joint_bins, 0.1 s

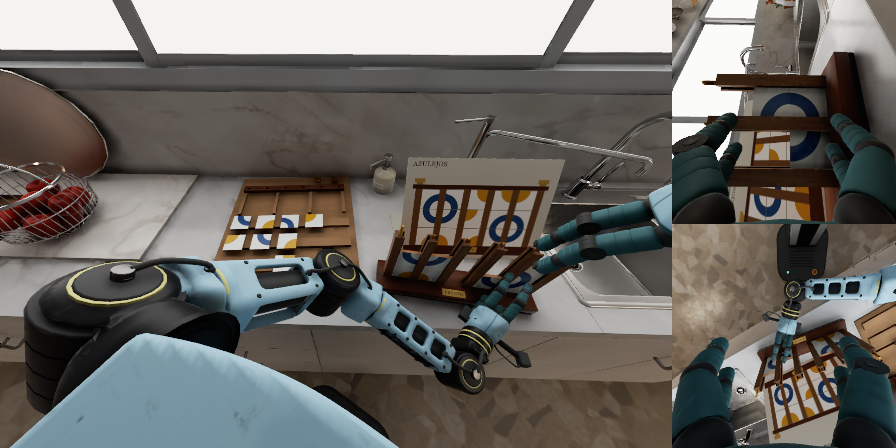R joints -37 135 68 110 -50 94 150, 380 -160 1306, 0 0 -100, 0 100 0, 112, tips 19 -66 131, 19 66 131, -19 66 131, -19 -66 131. L joints 53 -12 -110 64 -37 -75 115, 518 -178 1020, 96 -27 0, -1 -1 -100, 97, tips 18 57 131, 19 -56 131, -19 -56 131, -19 57 131. Torso joints 834. Base. Head 32 49. Camera 120 39 1532, 56 35 -75, 52 -85 0

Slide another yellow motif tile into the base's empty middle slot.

128 128 128 128 128 128 128 255 128 128 128 128 128 128 128 128 128 128 128 128 130 140 131 150 134 125 123 193 128 120 128 128 137 128 128 136 128 128 120 128 128 128 128 128 128 128
